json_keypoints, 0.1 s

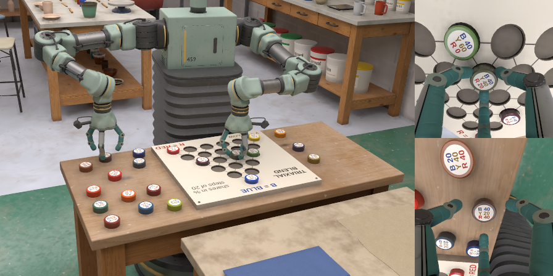R 349 -412 40, 0 0 -100, -97 24 0, 78, tips 0 -47 146, 41 24 146, -41 24 146. L 452 41 36, -1 0 -100, 99 17 -1, 40, tips 0 28 146, 24 -14 146, -24 -13 146. Base. Camera 2012 -537 853, -87 26 -42, 27 96 4
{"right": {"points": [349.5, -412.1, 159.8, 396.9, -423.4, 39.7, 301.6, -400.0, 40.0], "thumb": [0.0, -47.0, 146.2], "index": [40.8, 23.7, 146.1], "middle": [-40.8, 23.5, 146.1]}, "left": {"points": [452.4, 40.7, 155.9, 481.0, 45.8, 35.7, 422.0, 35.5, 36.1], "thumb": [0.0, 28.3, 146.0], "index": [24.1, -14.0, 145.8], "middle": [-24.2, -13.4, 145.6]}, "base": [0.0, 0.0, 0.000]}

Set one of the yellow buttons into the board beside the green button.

{"right": {"points": [349.2, -411.9, 160.0, 397.1, -423.4, 39.9, 301.0, -399.8, 40.1], "thumb": [0.0, -47.2, 146.3], "index": [41.1, 23.6, 146.0], "middle": [-41.5, 24.2, 145.9]}, "left": {"points": [452.5, 40.6, 152.9, 474.1, 44.5, 32.8, 429.5, 36.7, 33.0], "thumb": [0.0, 14.6, 141.3], "index": [7.3, -3.7, 138.3], "middle": [-7.9, -3.0, 138.5]}}
